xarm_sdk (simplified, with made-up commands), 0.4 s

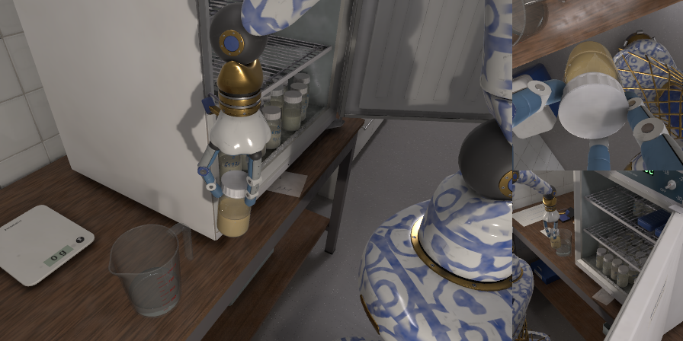R 384 -161 188, 0 -2 -100, -99 10 0, 42, tips 0 -38 148, 17 22 157, -17 12 156. Camera 470 318 576, -18 -79 -59, -98 22 1
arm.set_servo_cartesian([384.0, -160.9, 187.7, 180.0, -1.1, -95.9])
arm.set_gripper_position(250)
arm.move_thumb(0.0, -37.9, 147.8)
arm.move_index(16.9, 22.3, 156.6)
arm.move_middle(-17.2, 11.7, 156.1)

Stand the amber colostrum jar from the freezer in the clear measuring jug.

arm.set_servo_cartesian([477.7, -150.0, 188.1, 179.2, 0.3, -93.1])
arm.set_gripper_position(160)
arm.move_thumb(0.0, -23.1, 143.9)
arm.move_index(8.9, 7.7, 154.4)
arm.move_middle(-12.9, 6.7, 154.5)
